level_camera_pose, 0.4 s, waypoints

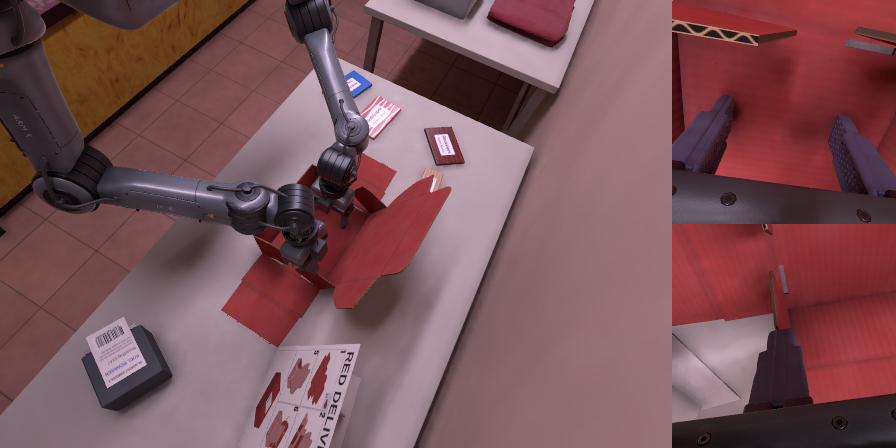R 18 826 349, 18 98 -12, 52 0 85, 0. L 63 917 536, 0 100 0, 85 0 -53, 81. Base. Camera 1732, 8 87 48, 100 -9 0
R505706337518598488552500585000 L516729384500600500585500447081 B500500500

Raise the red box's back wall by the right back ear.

R498713341525595484552500585000 L516732385500600500585500447079
